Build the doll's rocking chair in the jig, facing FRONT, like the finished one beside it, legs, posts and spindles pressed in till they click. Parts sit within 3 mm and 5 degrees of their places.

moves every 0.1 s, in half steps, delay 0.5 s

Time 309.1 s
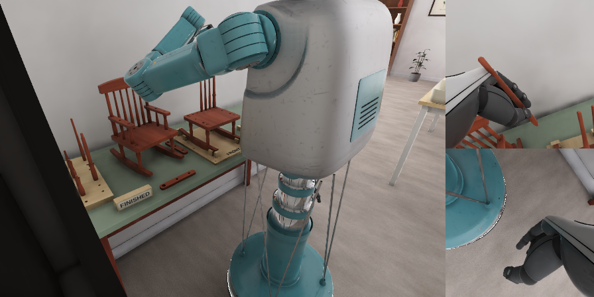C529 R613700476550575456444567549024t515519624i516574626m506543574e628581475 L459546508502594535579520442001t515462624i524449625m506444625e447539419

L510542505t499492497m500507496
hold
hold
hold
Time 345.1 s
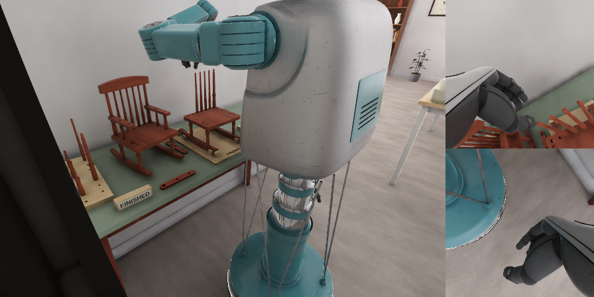C529 R613700476550575456444567549024t515519624i516574626m506543574e629581474 L466546517500600500580500440027t515476625i523434625m507434626e454515439

L458500398504496495500e444512406
L456496392506496494500e449512392
L456496392504496495500
L461496404504496495500
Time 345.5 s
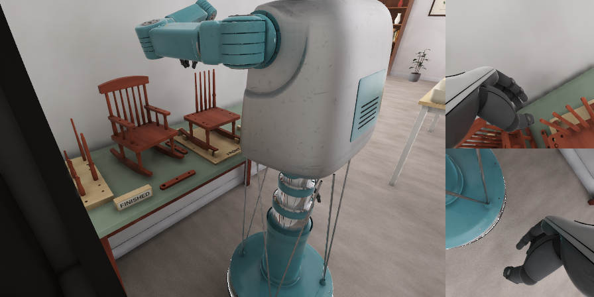C529 R613700476550575456444567549024t515519624i516574626m506543574e628581475 L464545514500600501581501441024t516473625i523434625m507434626e452514437

L471500419502498496500
L484498453
L494500483
hold
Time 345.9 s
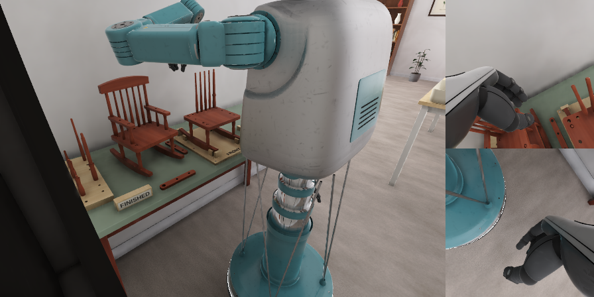C529 R613700476550575456444567549024t515519624i516574626m506543574e629581475 L455544493503600506582500443024t516473625i523434625m507434626e440515417

hold
hold
B504500500
B517500500
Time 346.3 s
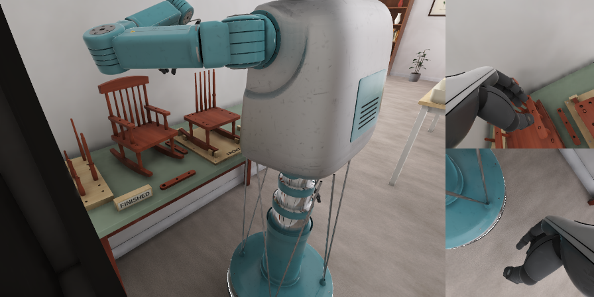C529 R613700475550575456444566550024t515519624i516574626m506543574e628581475 L450544479505600508583500444024t515473625i523434625m507434626e435517399

B531500500
B537500500
B532500500
B518500500
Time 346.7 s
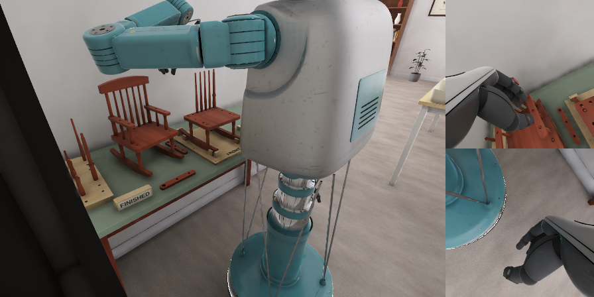C529 R613700476550575456444566549024t515519624i516574626m506543574e628581475 L450544479505600507583500444024t515473625i523434625m507434626e435517399

hold
hold
hold
hold
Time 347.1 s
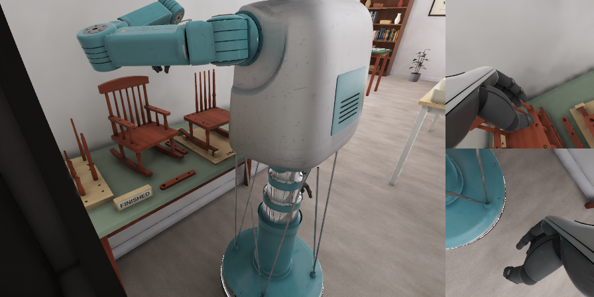C529 R603700485550575456444567549024t515519624i516574626m506543574e621581483 L440545489505600507583499444024t515473625i523434625m507434626e428517407

hold
hold
L486502471
L471504440
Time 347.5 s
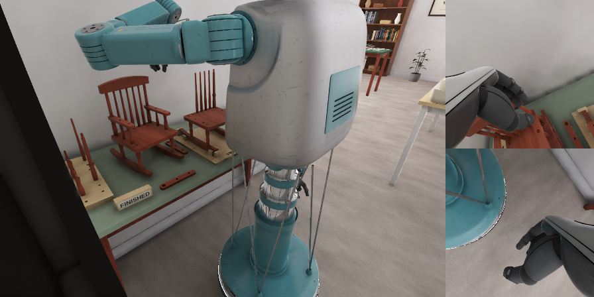C529 R602700487550575456444567549024t515519624i516574626m506543574e617581486 L439544490505600507583500444024t515473625i523434625m507434626e424517411

L458506417
L453508409
L449512407502500499500
L446516409502498499500
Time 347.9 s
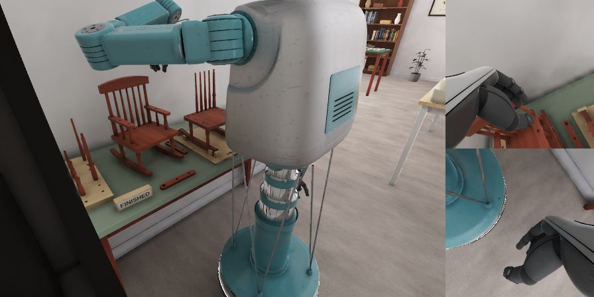C529 R602700487550575456444567549024t515519624i516574626m506543574e618581486 L439544490505600507583500444024t515473625i523434625m507434626e425517410

L442520411502498499500
L440524415503498498500
L433530419503498498500
L431538426505496497500
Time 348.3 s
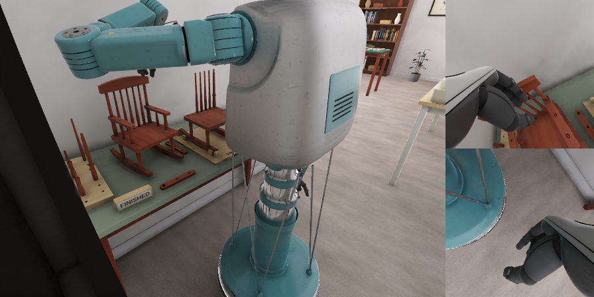C529 R602700487550575456444567549024t515519624i516574626m506543574e617581486 L430546473505600508583500444024t515473625i523434625m507434626e424517391

L425544436507496496500
L419546448507494496500
L414544470508494495500
L414542492508494495500
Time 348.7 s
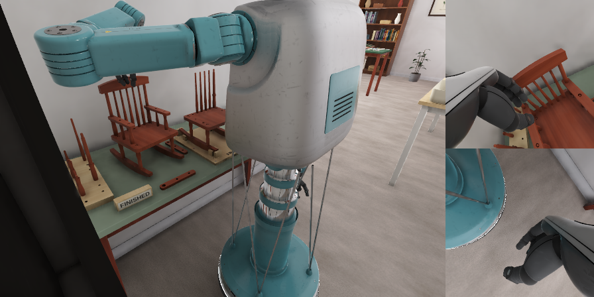C529 R602700487550575456444567549024t515519624i516574626m506543574e617581486 L418550455506599510583500445024t515473625i523434625m507434626e431516366

L411542510509494496500
L408546519509494496500
L407550515506496498500
L409554507504496500500e472528552
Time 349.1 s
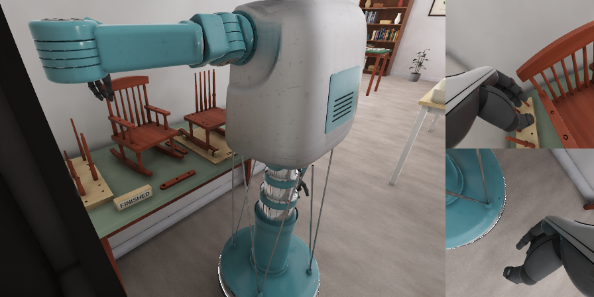C529 R602700487550575456444567549024t515519624i516574626m506543574e617581486 L401559442509599514585500448024t515473625i523434625m507434626e440512353

L412558500e474526552
L413562499503498501500
L426574503
L441586508502498499500
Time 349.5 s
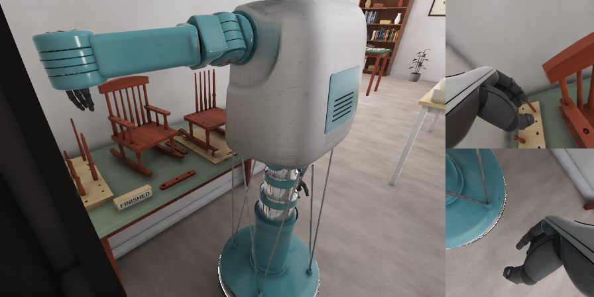C529 R602700487550575456444567549024t515519624i516574626m506543574e617581486 L382569445513597521587499451024t515473625i523434625m507434626e436516358

L459594517503498501500
L475598524503498501500
L489586524502498499500
L499568520502498499500
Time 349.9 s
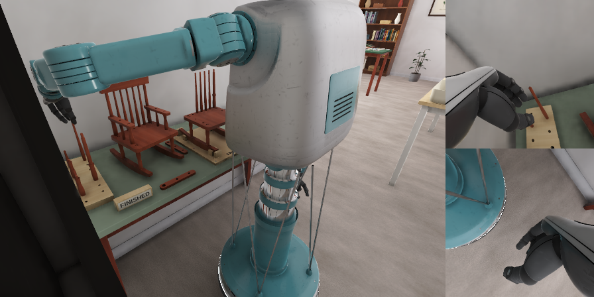C529 R602700487550575456444567549024t515519624i516574626m506543574e618581486 L364581444513596523588500452024t515473625i523434625m507434626e430523370

L503538512
L502514506
L501502502
hold
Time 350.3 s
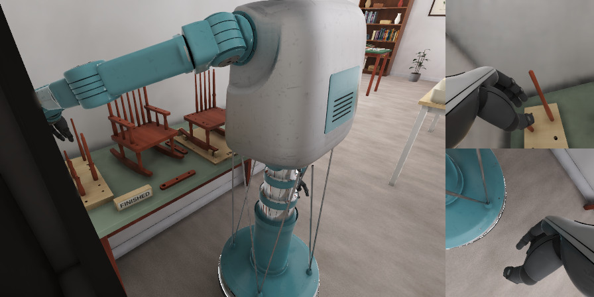C529 R602700487550575456444567549024t515519624i516574626m506543574e618581486 L356601448514596525588500453024t515473625i523434625m507434626e428533384

hold
L507514515
L515526526
L519534533
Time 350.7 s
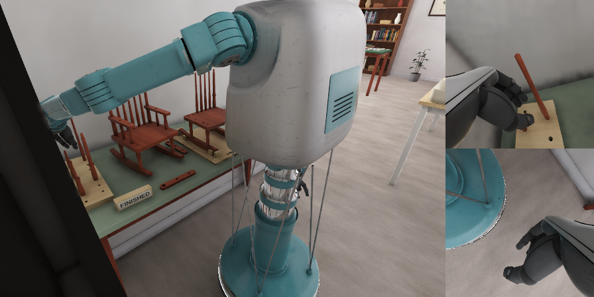C529 R602700487550575456444567549024t515519624i516574626m506543574e618581486 L356607450514596526589500454024t515473625i523434625m507434626e429539390

L516530528
L509520518
hold
hold
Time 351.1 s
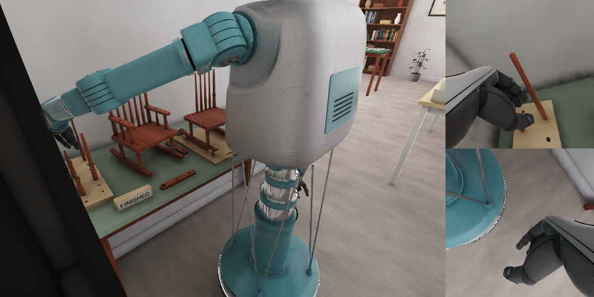C529 R602700487550575456444567549024t515519624i516574626m506543574e618581486 L357609452514596526589500454024t515473625i523434625m507434626e429539391

Lt500496499i500502500m500504499
Lt500494499i500504500m500506499
Lt500495500i500504500m500505500
Lt500496500i500504500m500504500
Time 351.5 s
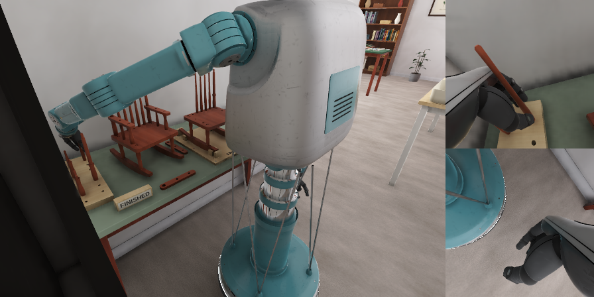C529 R602700487550575456444567549024t515519624i516574626m506543574e618581486 L360614456514596526589500454024t515473625i523434625m507434626e430542395

Lt500497500i500505500m500504500
Lt499496500m500505500
Lt499496500i500505500m500505500
Lt500501500i500505500m499500500
Li500505500
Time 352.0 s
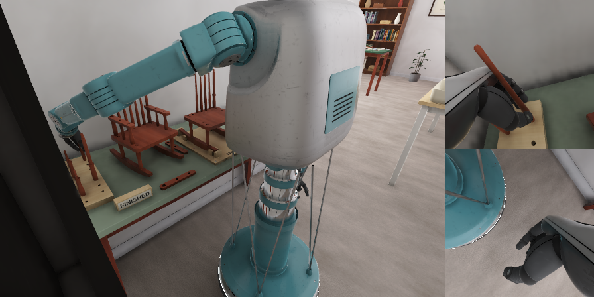C529 R602700487550575456444567549024t515519624i516574626m506543574e618581486 L360614456514596526589500454015t516468624i523437625m507439625e430542395

Li500505500
Lt500495499i500501499m500502499
Lt500491498i499502499m500504499
Lt500494499i500500499m500503499
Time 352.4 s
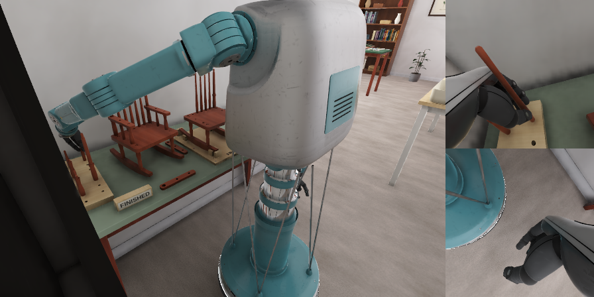C529 R602700487550575456444567549024t515519624i516574626m506543574e618581486 L360614456514596526589500454008t515465625i523442625m507443626e430542395

Lt500495499i500501499m500503499
Lt500495499i499502499m500504499
Lt500494498m500504498
hold
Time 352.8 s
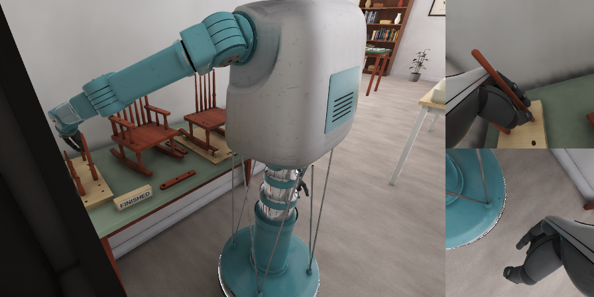C529 R602700487550575456444567549024t515519624i516574626m506543574e618581486 L360614456514596526589500454006t515466624i524447626m506443625e430542395

hold
L500480500
L500458500
L496434500e488458474
